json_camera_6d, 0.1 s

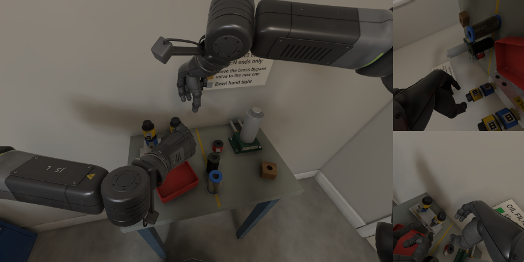R -16 -79 436, -3 71 71, -45 -64 62, 40, tips 15 19 125, 24 74 125, 6 74 126, -10 41 64, -22 39 59. L -60 15 454, -27 -42 87, -96 17 -21, 20, tips 15 -22 124, 16 -71 126, 6 -44 74, -10 -40 66, -21 -39 60. Base. Head -12 38. Camera 1304, 2 -71 -70
{"right": {"position": [-0.016, -0.079, 0.436], "rotation": [-0.895, 0.297, -0.334, -0.446, -0.642, 0.623], "gripper": 0.040, "thumb": [0.015, 0.019, 0.125], "index": [0.024, 0.074, 0.125], "middle": [0.006, 0.074, 0.126], "ring": [-0.010, 0.041, 0.064], "little": [-0.022, 0.039, 0.059]}, "left": {"position": [-0.060, 0.015, 0.454], "rotation": [0.061, 0.889, 0.453, -0.962, 0.173, -0.210], "gripper": 0.020, "thumb": [0.015, -0.022, 0.124], "index": [0.016, -0.071, 0.126], "middle": [0.006, -0.044, 0.074], "ring": [-0.010, -0.040, 0.066], "little": [-0.021, -0.039, 0.060]}, "base": [0.000, 0.000, 0.000], "head": [-0.217, 0.663]}

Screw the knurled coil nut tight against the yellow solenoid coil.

{"right": {"position": [-0.013, -0.080, 0.432], "rotation": [-0.895, 0.296, -0.332, -0.444, -0.640, 0.627], "gripper": 0.040, "thumb": [0.015, 0.020, 0.125], "index": [0.024, 0.074, 0.125], "middle": [0.006, 0.074, 0.126], "ring": [-0.010, 0.041, 0.065], "little": [-0.021, 0.039, 0.059]}, "left": {"position": [-0.061, 0.013, 0.451], "rotation": [0.062, 0.889, 0.453, -0.962, 0.174, -0.210], "gripper": 0.020, "thumb": [0.015, -0.022, 0.124], "index": [0.015, -0.072, 0.126], "middle": [0.007, -0.044, 0.073], "ring": [-0.010, -0.040, 0.066], "little": [-0.021, -0.039, 0.060]}, "base": [0.000, 0.000, 0.000], "head": [-0.217, 0.663]}
